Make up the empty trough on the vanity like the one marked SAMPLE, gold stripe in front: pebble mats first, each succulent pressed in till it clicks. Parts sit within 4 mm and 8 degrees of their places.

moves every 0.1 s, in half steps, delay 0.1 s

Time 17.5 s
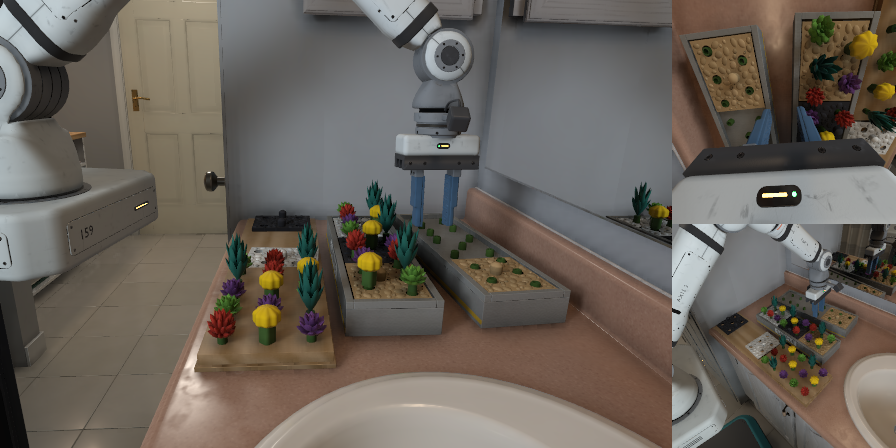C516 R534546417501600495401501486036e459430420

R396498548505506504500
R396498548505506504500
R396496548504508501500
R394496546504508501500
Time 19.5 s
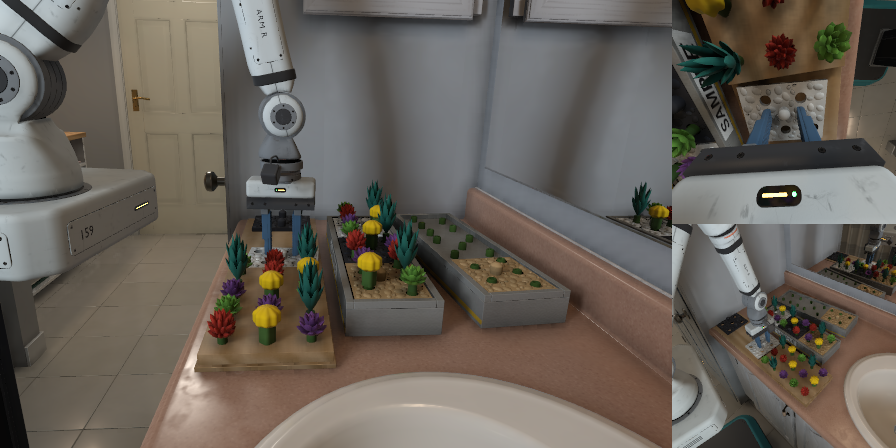C516 R478569440500600500400500499036e449421433

hold
R500500500
R500500500500500500464
hold
hold
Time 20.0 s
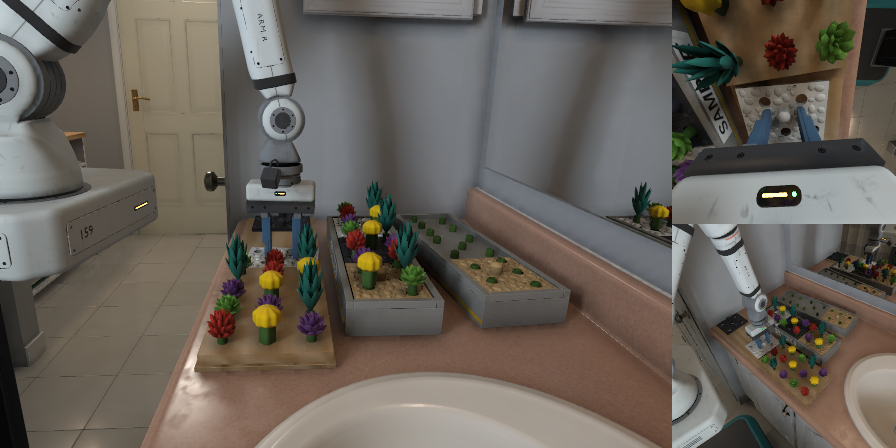C516 R478570440500600500400500499035e450422434

hold
hold
hold
hold
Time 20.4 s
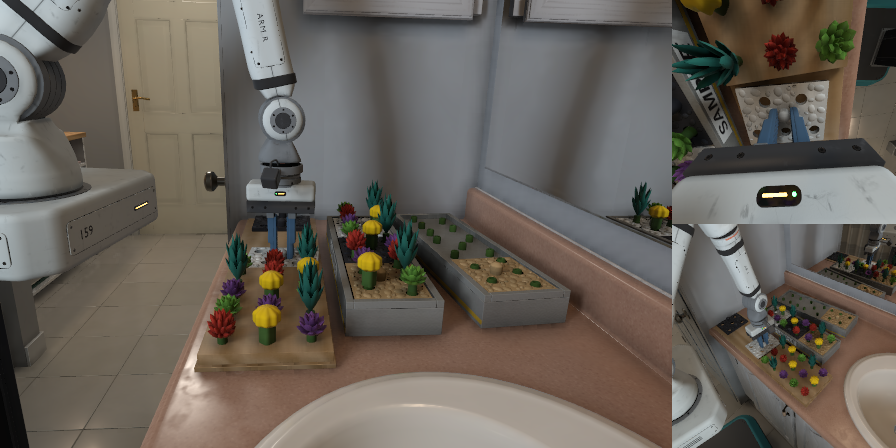C516 R478570440500600500400500499017e450422434

hold
R500468500
R500436500
R498406499
R502392501500498500500
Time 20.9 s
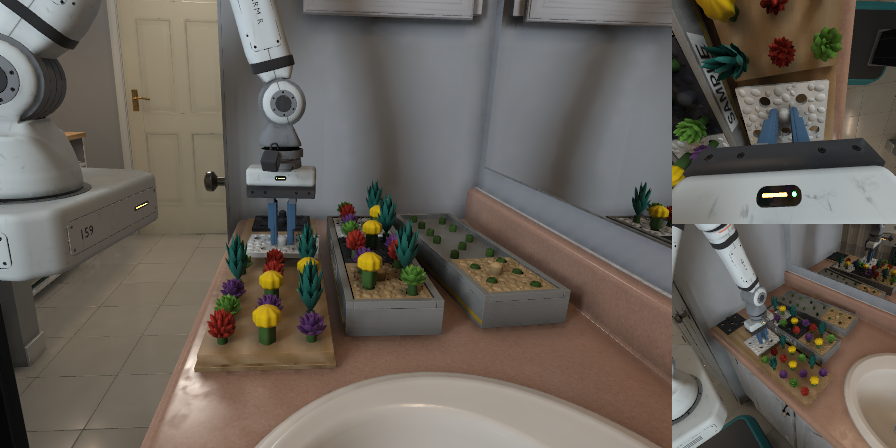C516 R478558440500600500400500499017e440414432

R515390506500490500500
R531398512500480500500
R547422517499470502500
R556448521499464502500
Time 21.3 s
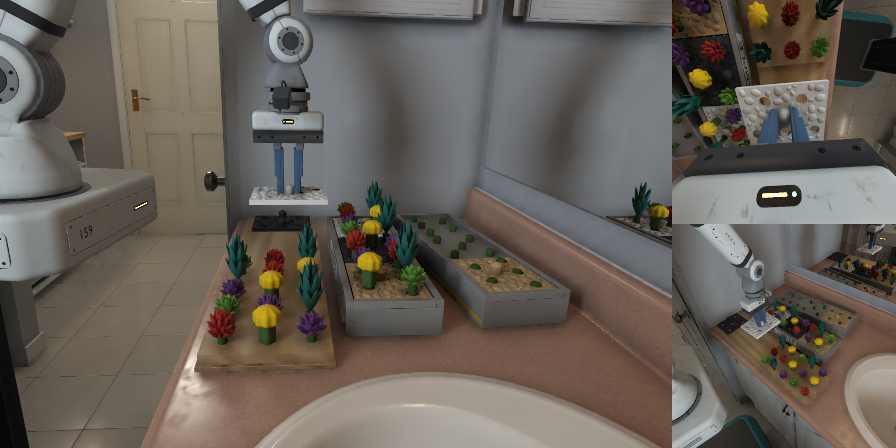C516 R484537442500600500401500486017e426406429

R561472522500460500500
R559484521501460498500
R559492521501460498500
R561496522500462500500
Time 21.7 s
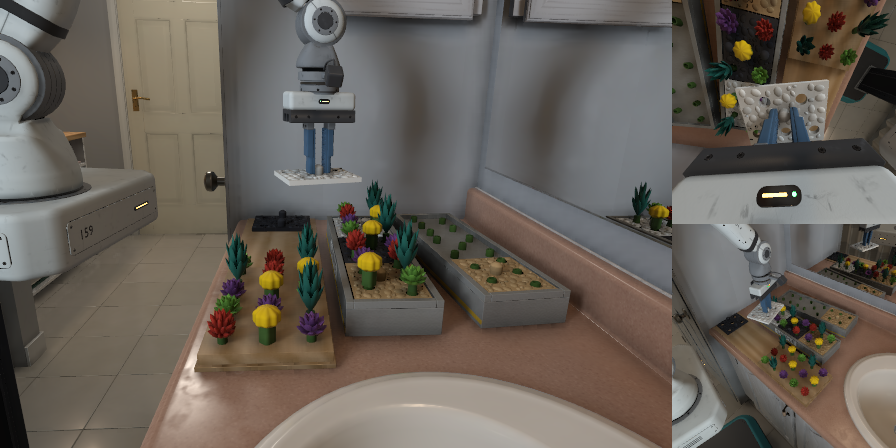C516 R495533446500600500408500461017e429408431

R561498522500462500500
R558498523500460500500
R558498523501460498500
R559498521501460498500
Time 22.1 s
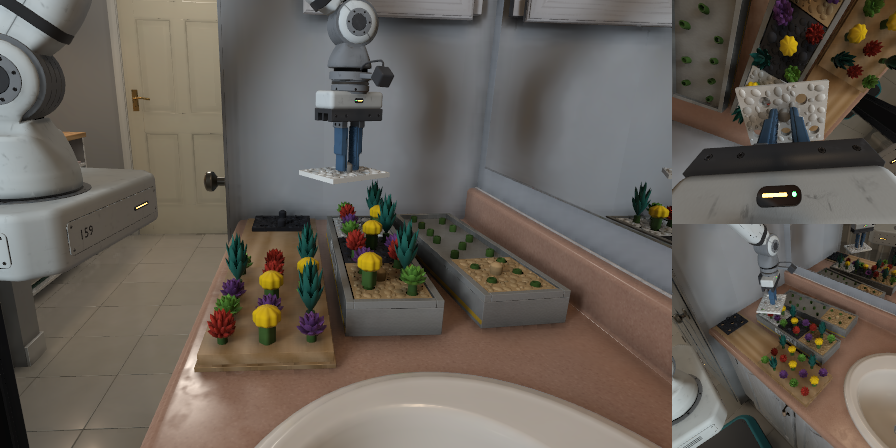C516 R507533451500600500423500436017e437413433

R559498521500462500500
R559496521500462500500
R559496524500460500500
R561498522501460498500
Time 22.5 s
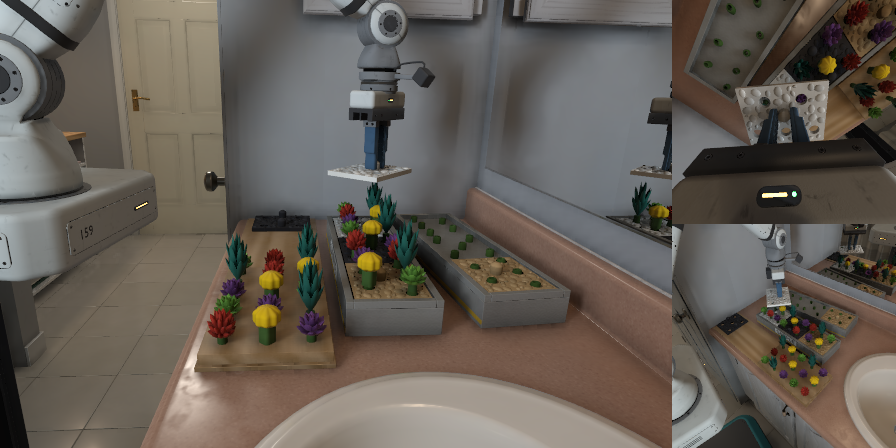C516 R520532456500600500444500417017e445419436

R559498521501460498500
R559498521500462500500
R558498523500462500500
R559502524500460500500
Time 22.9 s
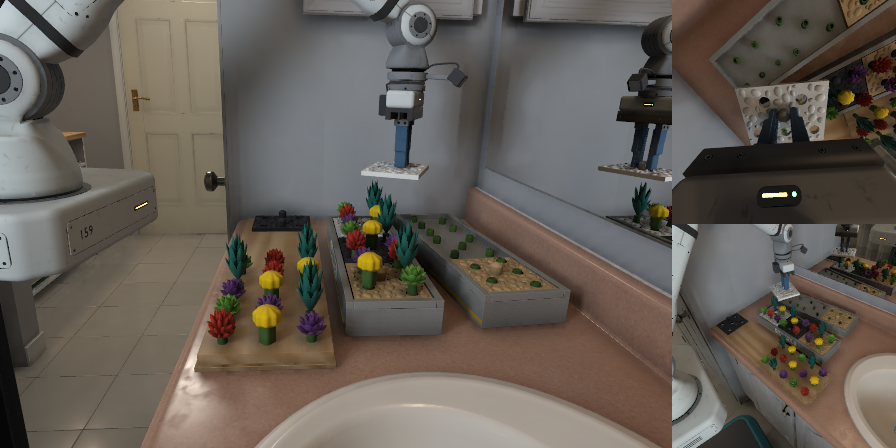C516 R532532461500600500470500405017e453426439

R558506523501460498500
R559514521501462498500
R559534521500462500500
R555554520500464500500
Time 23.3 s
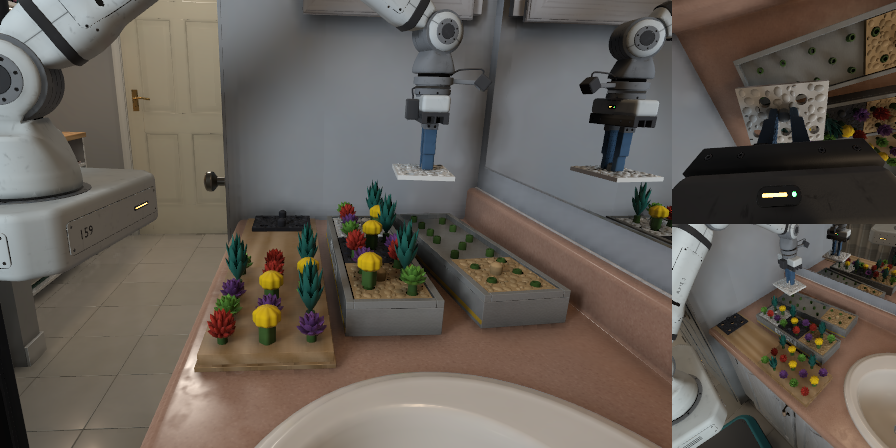C516 R545534466500600500499500400017e461436442

R541572515501472498500
R523576509501484498500
R509566504
R504548501
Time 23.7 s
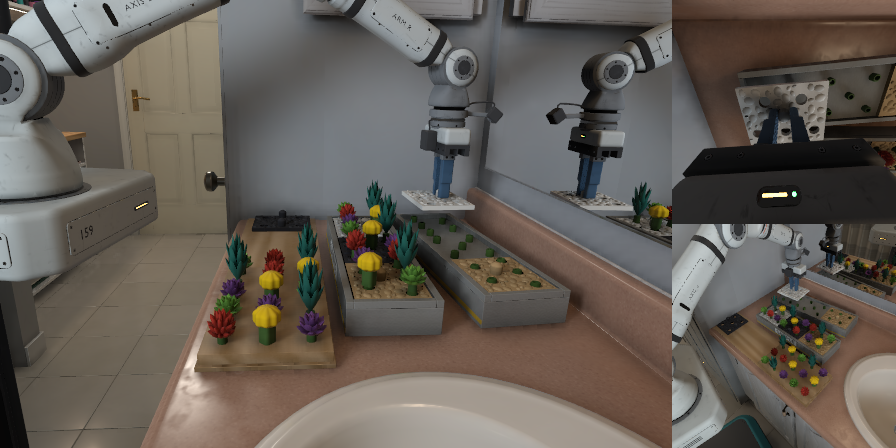C516 R552551469500600500516500401017e471452445

R498526499
R497508498500500500500
hold
hold
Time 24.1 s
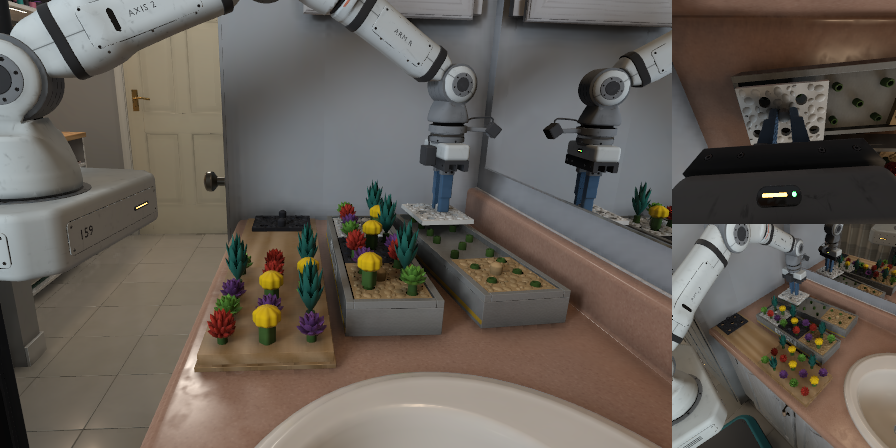C516 R552554469500600500516500401017e472454445

hold
R502502501
R500506503500498500500
R500510503
R500510503
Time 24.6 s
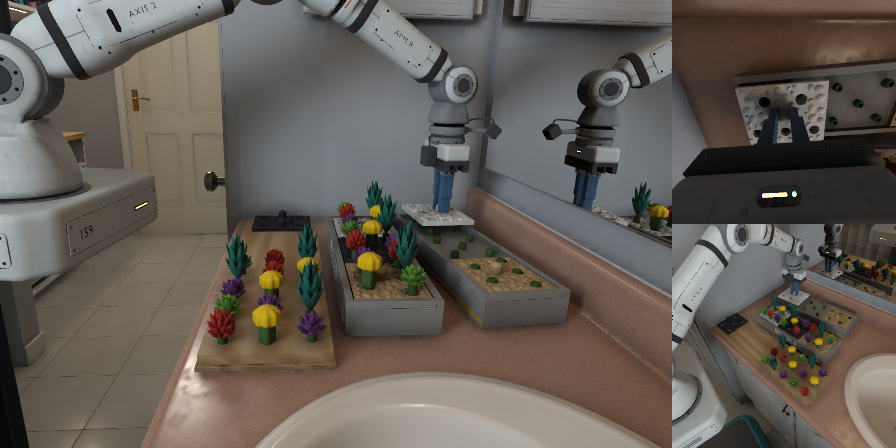C516 R552555469500600500517500401017e472455445

R500510500
R500510500
R498510499
R500510500
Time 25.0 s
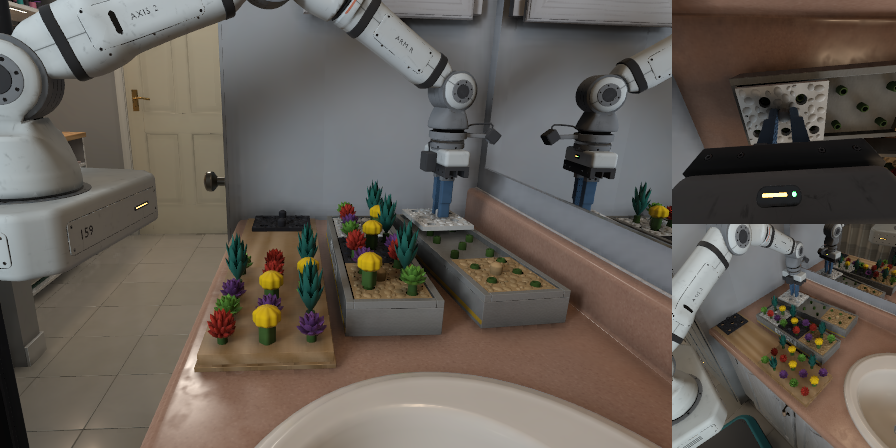C516 R553558469500600500517500402017e473456446

R500510500
R500510500
R500510500
R499508502
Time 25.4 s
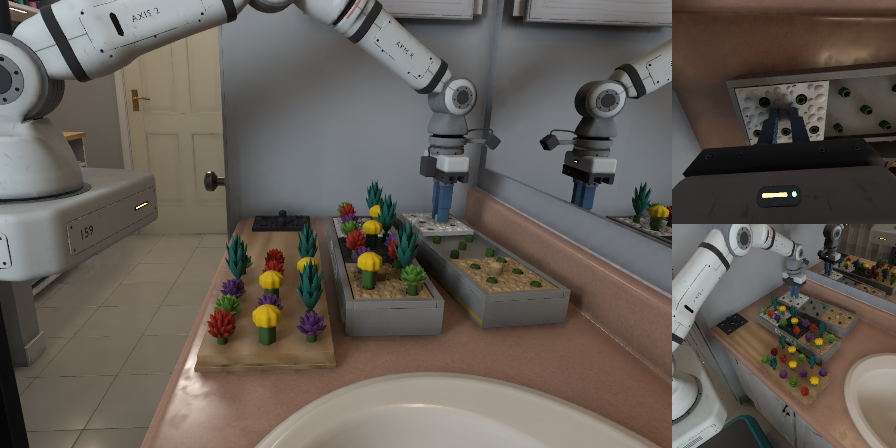C516 R553560469500600500517500402017e474457446

R500506500
hold
R500498500
hold
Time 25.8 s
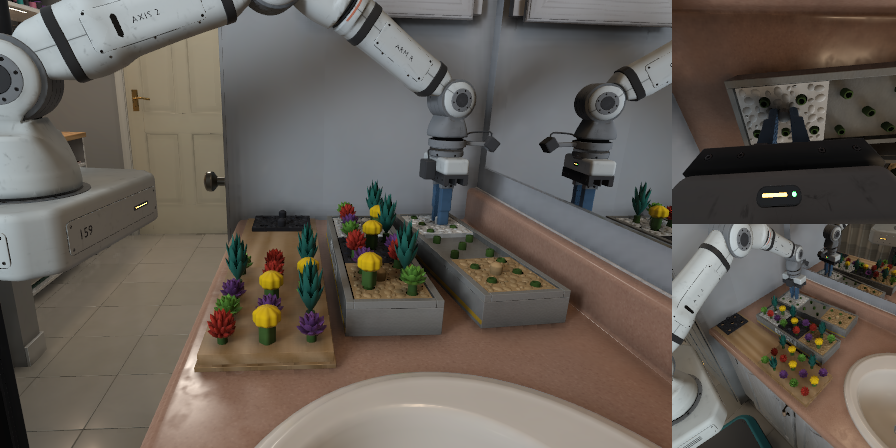C516 R553561469500600500517500402017e474458446

hold
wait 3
R498500499500500500511
hold
hold
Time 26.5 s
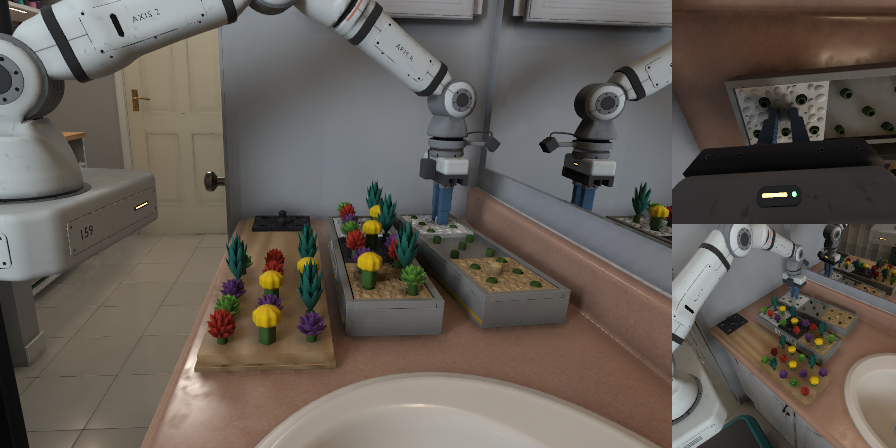C516 R553561469500600500517500402019e474458446

hold
hold
hold
R499468502
R496436502
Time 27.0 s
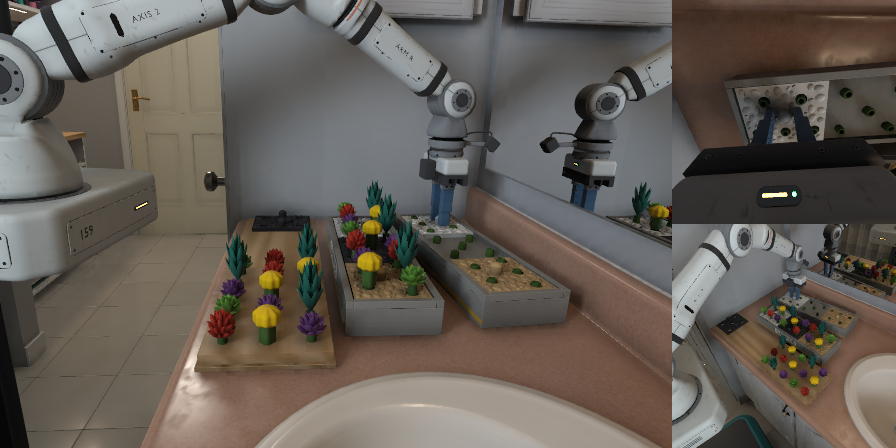C516 R552561469499600500517500402028e473457446

R484410505
R464406508
R438418517500502500500
R413440523500504500508
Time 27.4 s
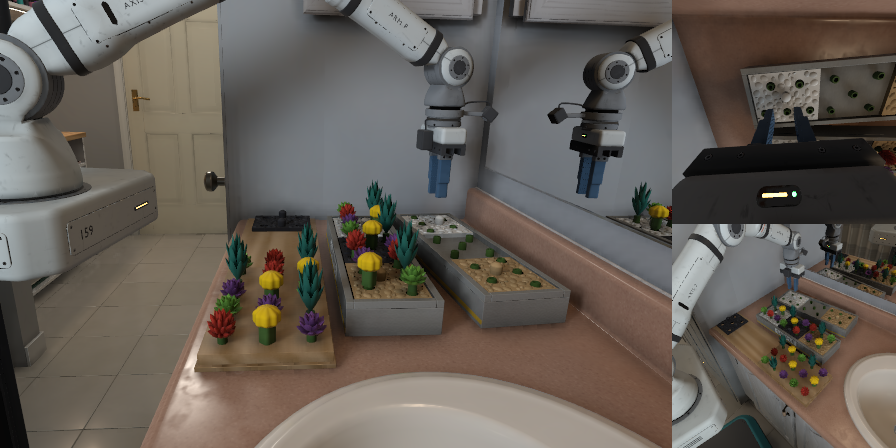C516 R549545470500600500517500402028e468447445

R397468529
R390488528499504502500
R389498530499504502500
R389498530500504500500
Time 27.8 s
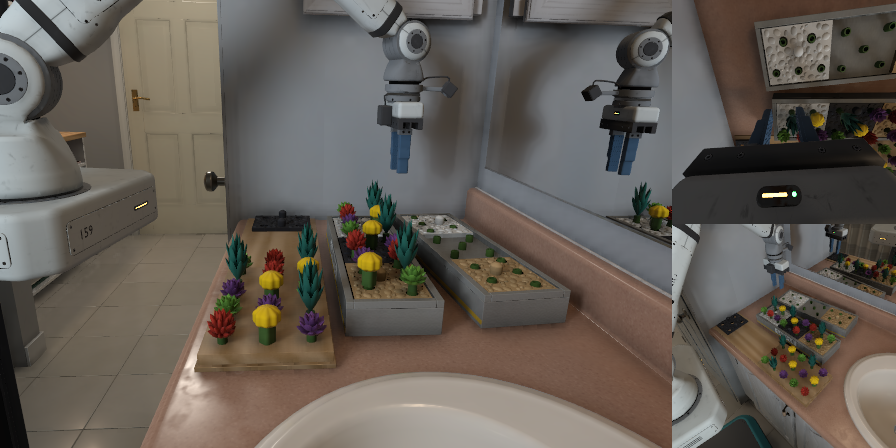C516 R529537475500600500515500401036e454429446

R389498530500504500500
R389498530
R389498530500504503500
R390500528500504503500
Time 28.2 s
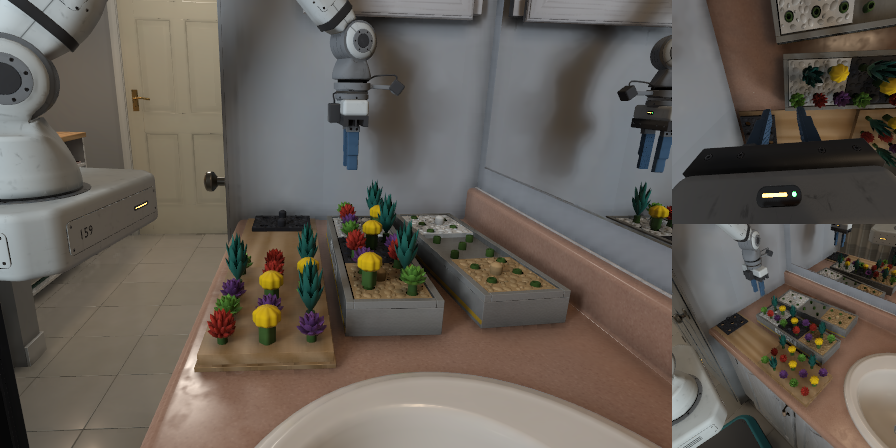C516 R505536481501600500512500401036e440419448

R392510530
R397524529500504500500
R412550525
R433574518
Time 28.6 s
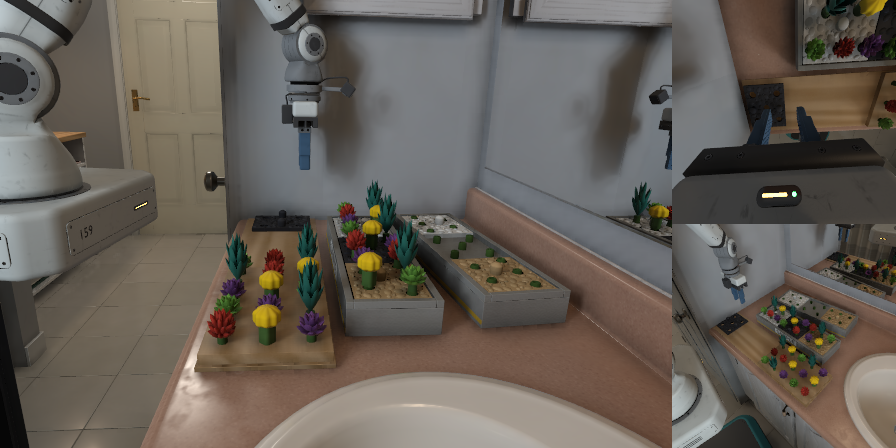C516 R482539487501600500509500400036e429412450

R461588509500502503500
R484584505
R496568502
R498550499
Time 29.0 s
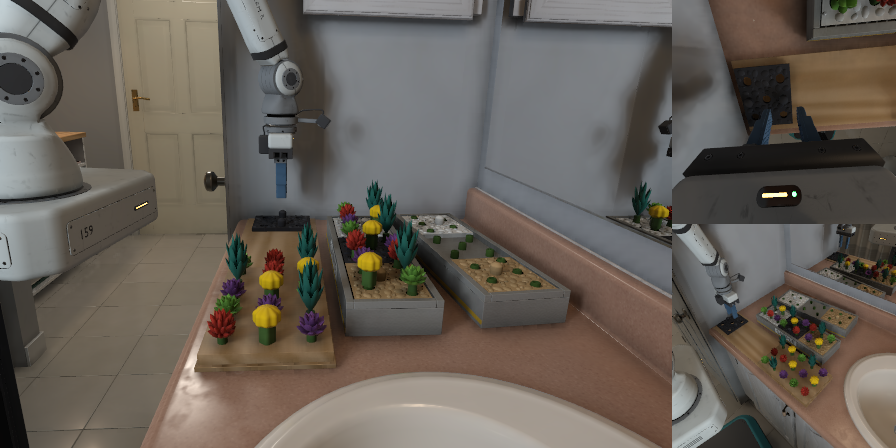C516 R473557490500600500508500400036e435420460

R500526500
R500508500
hold
hold
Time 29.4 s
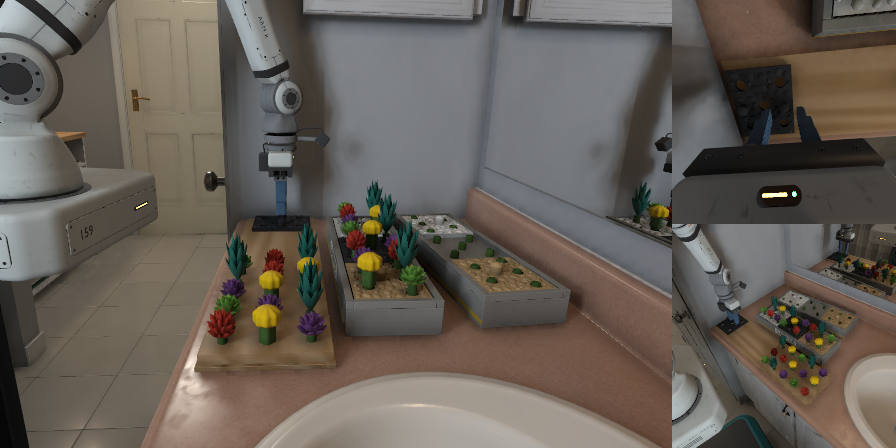C516 R473562490500600500508500400036e437422461

hold
R500520500
R500538500
R502538501
R502524501
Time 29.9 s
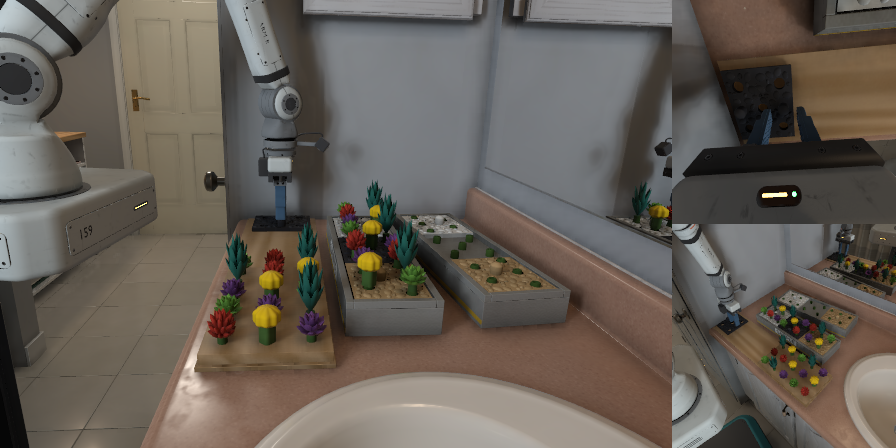C516 R473566490500600500508500400036e439424463

R498510499
hold
R500500500
R500500500500500500464
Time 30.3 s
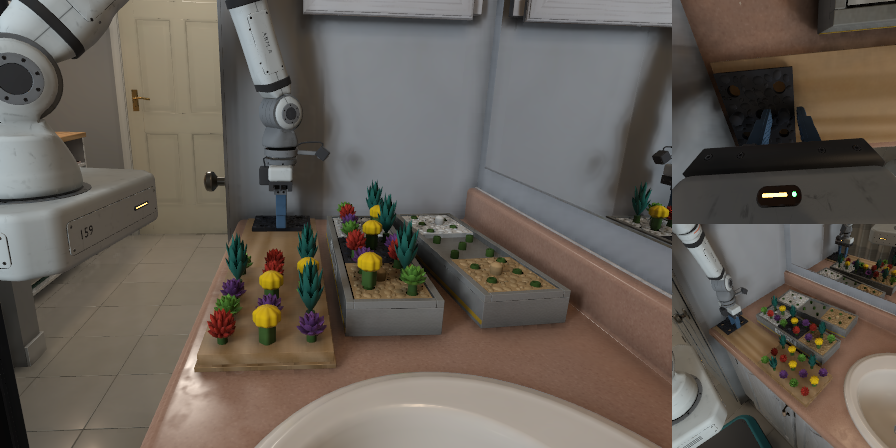C516 R473570490500600500508500400036e441427464

hold
hold
hold
hold
hold
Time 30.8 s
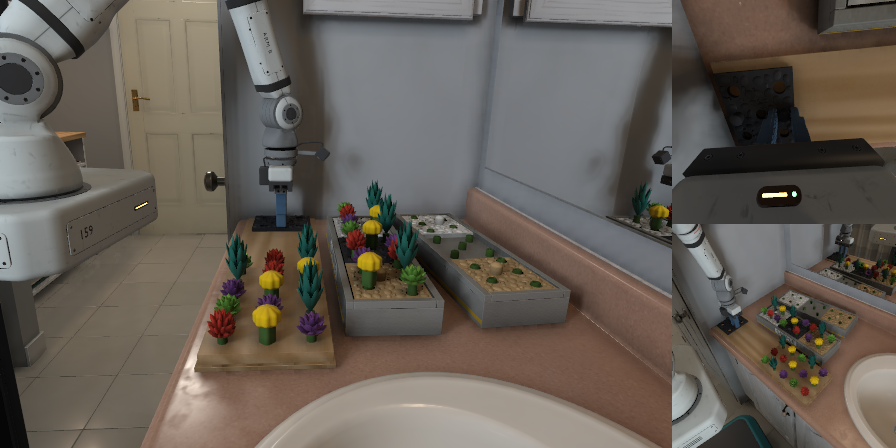C516 R473570490500600500508500400017e441427464

hold
hold
R500470500
R500438500
R500408500
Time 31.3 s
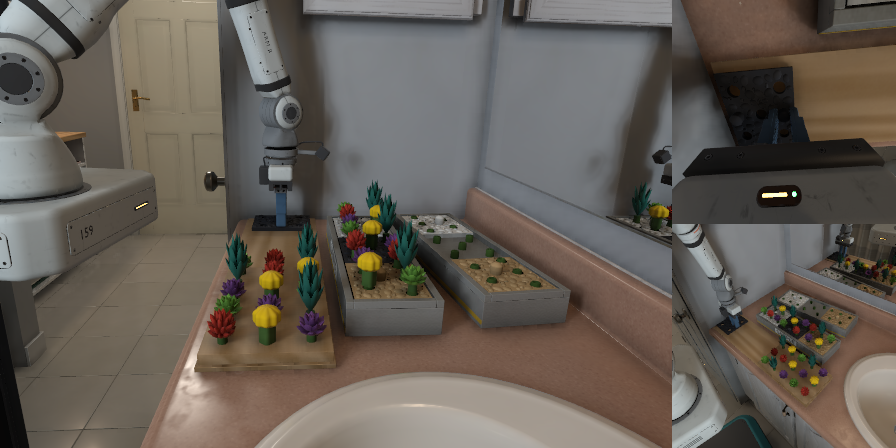C516 R473568490500600500508500400017e440425463

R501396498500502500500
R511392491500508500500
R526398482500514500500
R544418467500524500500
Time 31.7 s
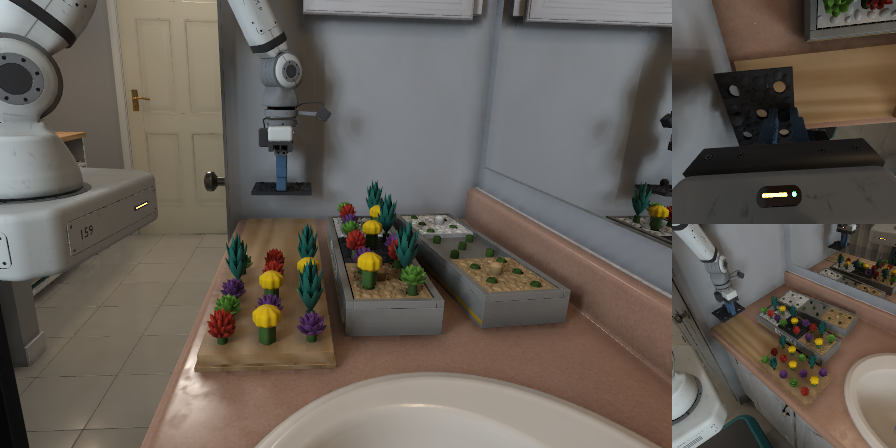C516 R474547489500600500506500400017e429414454

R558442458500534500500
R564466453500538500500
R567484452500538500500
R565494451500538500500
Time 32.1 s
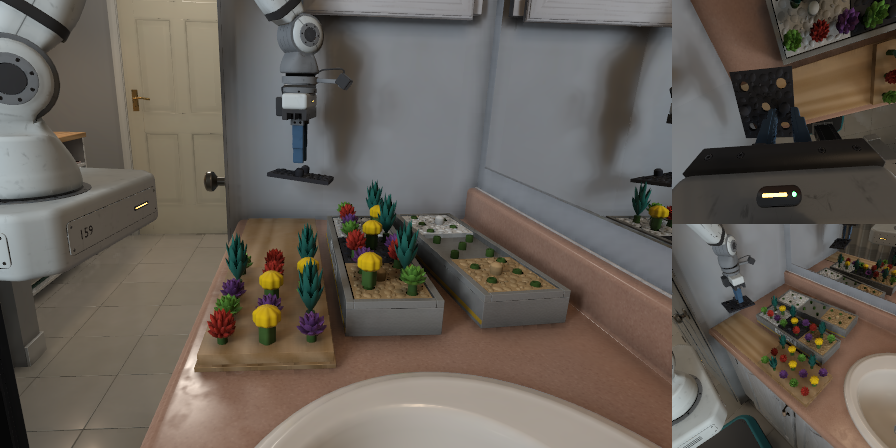C516 R485533481500600501484500401017e427410446

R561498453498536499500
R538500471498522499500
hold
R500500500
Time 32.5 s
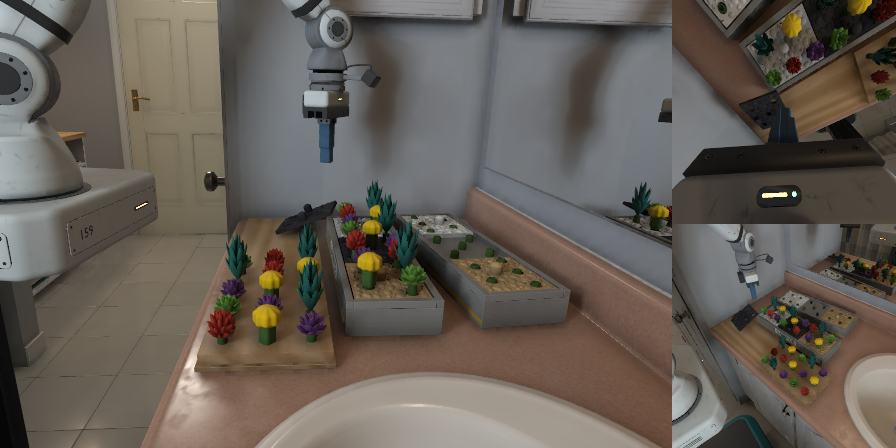C516 R497533472500600500461500408000e433412443

R499500502500500500540
R488512513499496494540
R470526530497490488540
R457542545493484480540
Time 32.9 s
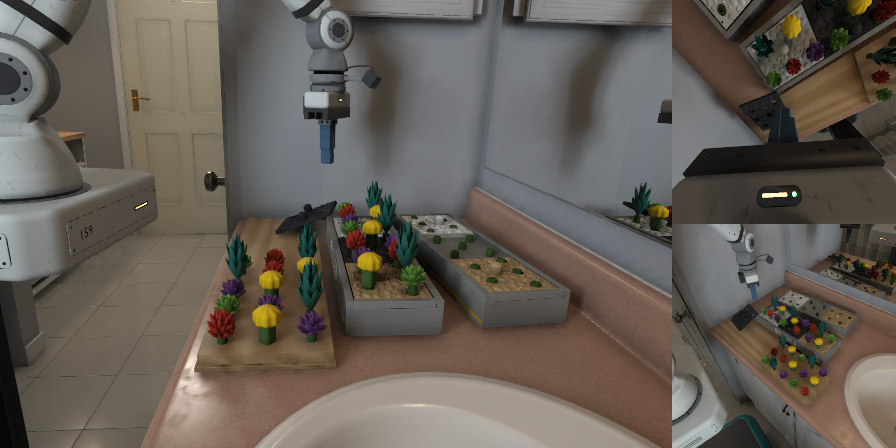C516 R495535474503600500462501407006e432412445

R454552553492482474540
R458558551493480472540
R467558545494480471540
R477552535494480474540
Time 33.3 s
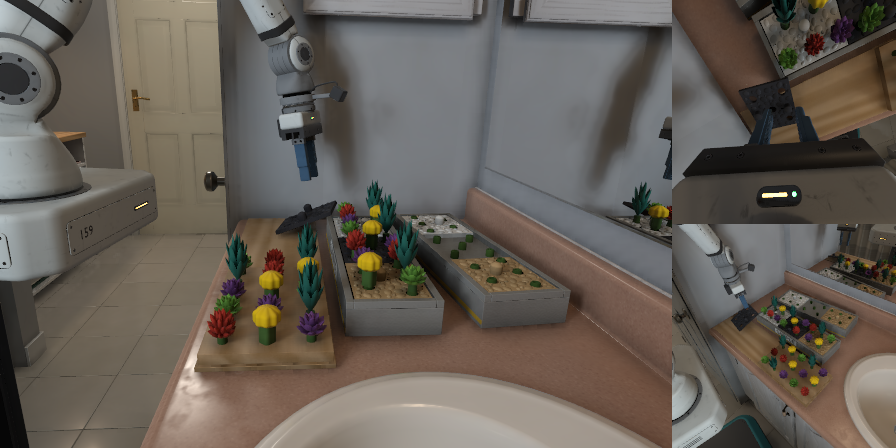C516 R487544483519598496474501404037e429413452

R484548528495482476540
R493540520496486482540
R497532515497492488534
R500520507499496492500
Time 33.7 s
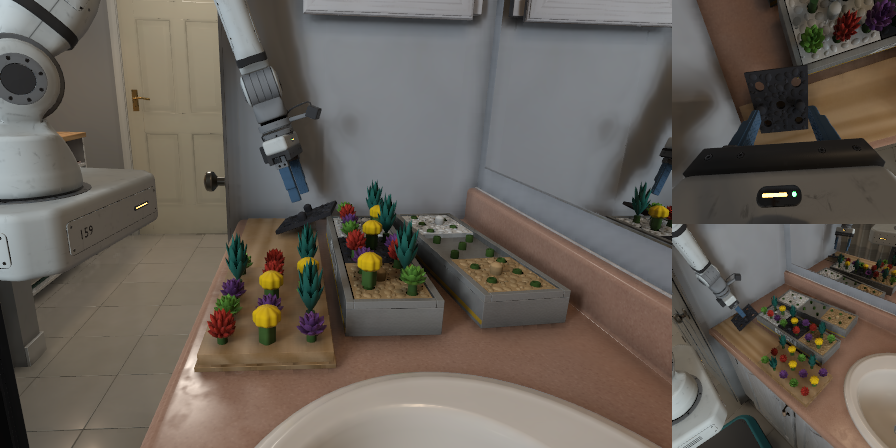C516 R483555490536593496486501401073e430418461

hold
hold
hold
R507512500498500499500
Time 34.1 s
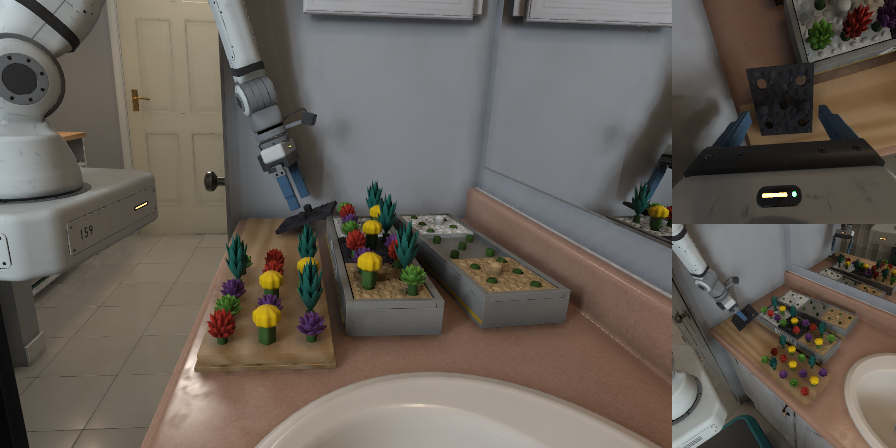C516 R483557491539592496488501401098e431419464

R512524501
R513528499498500499500
R510522500
R508514499
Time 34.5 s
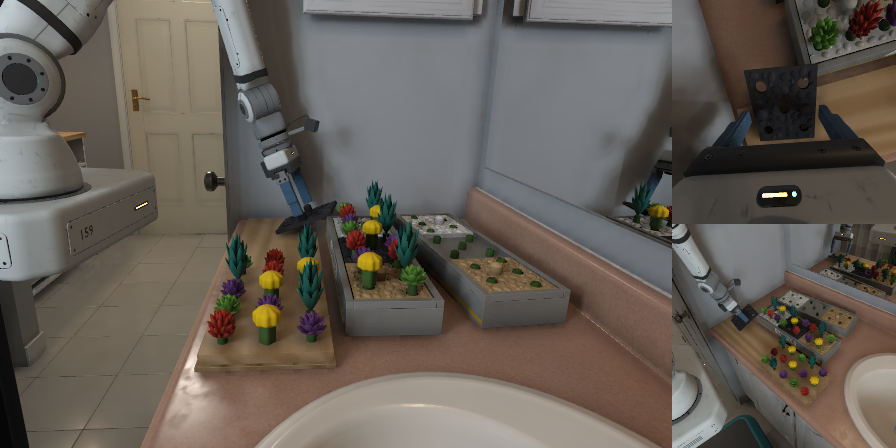C516 R485561491540592495488500401098e434422466

R506510499
R503506500
hold
hold
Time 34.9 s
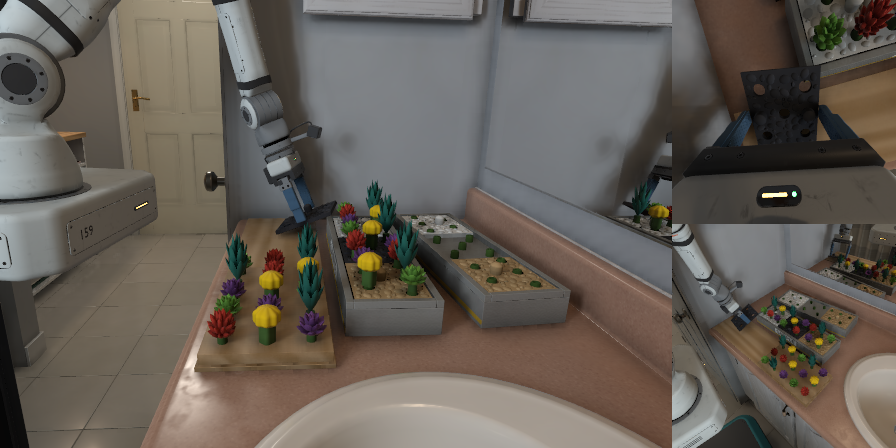C516 R486564491540592495488500401098e436425467

R500500500500500500460
R500500500500500500460
R500500500500500500460
R498498499500500500460
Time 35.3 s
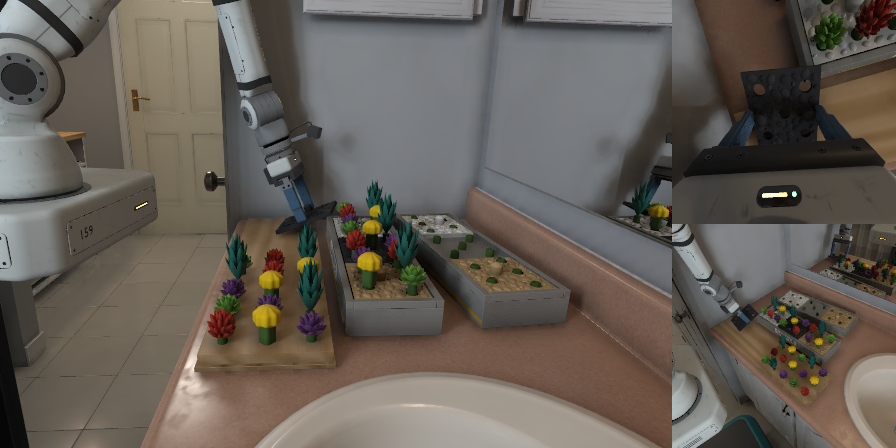C516 R486564491540592495488500401085e436425467

R498498499500500500490
R500500500500500500490
R500500500500500500490
hold
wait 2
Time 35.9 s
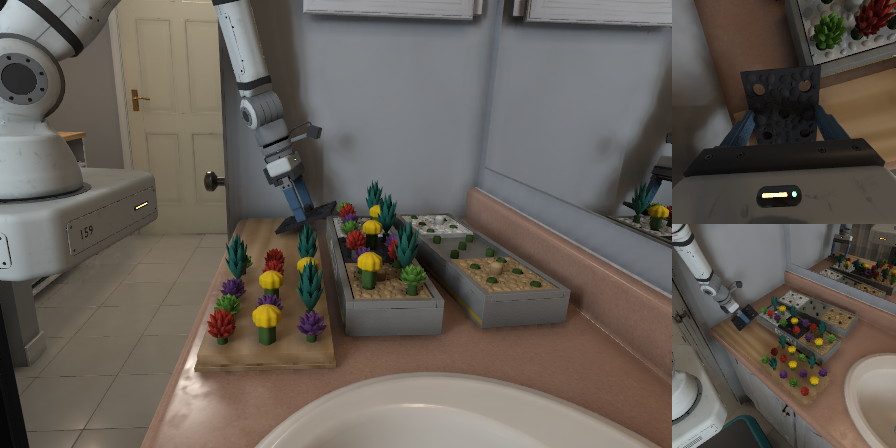C516 R486564491540592495488500401085e436425467

hold
R497480500
R496462499499502502500
R492460497501504508500
R494468495504504518500
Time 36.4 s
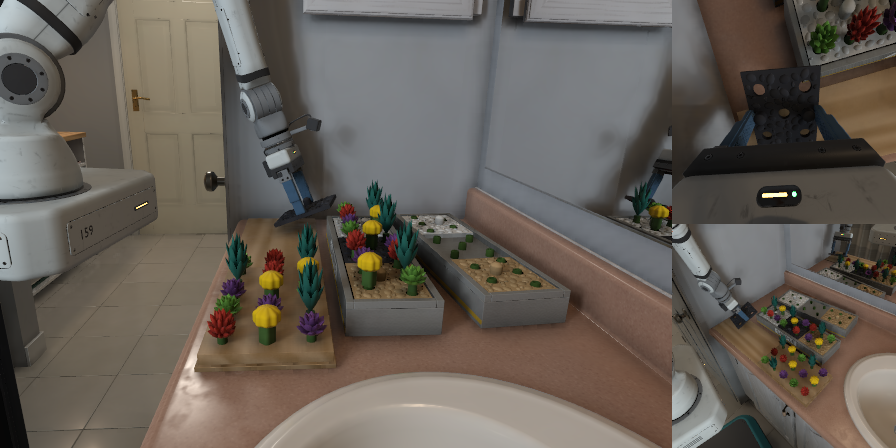C516 R485559490539592495487499401085e433422466

R496472495505504524500
R495470496504504528500
R492466497505506531500
R491464496508506533500
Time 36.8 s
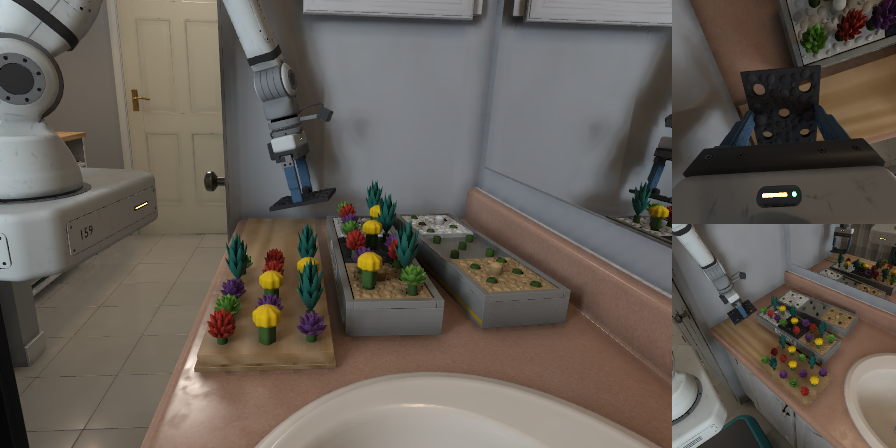C516 R484552489519598496483500401085e432417458

R491460496508506536500
R492468497507504528500
R497484500502502514500
hold
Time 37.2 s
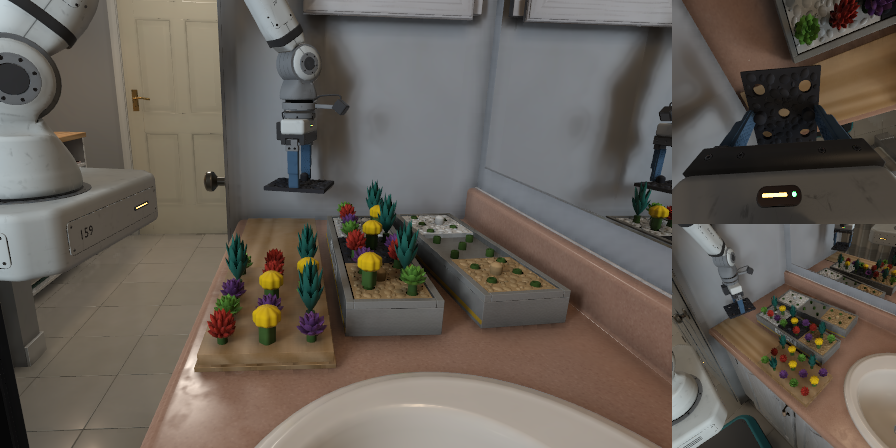C516 R483546489500600500480500402085e433416454

hold
R498494499
R502470497500502500500
R511444491500506500500
